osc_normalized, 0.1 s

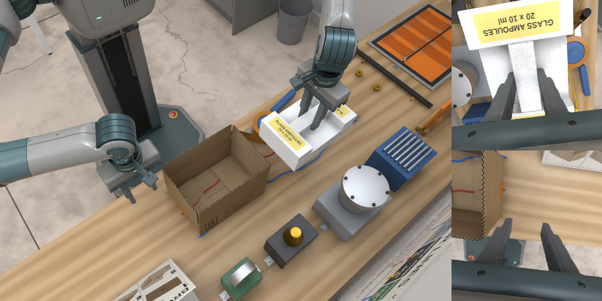R 575 -228 218, 0 0 -100, -2 -100 0, 50. L 690 231 270, 0 1 -100, -100 0 0, 36. Base. Camera 981 -294 1053, -39 32 -87, 61 79 2

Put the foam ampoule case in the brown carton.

[0.000, 0.000, 0.000, 0.000, 0.000, 0.000, 0.22, -0.041, -0.150, 0.003, -0.005, 0.000, -0.008, 0.99, 0.000, 0.000, 0.000]
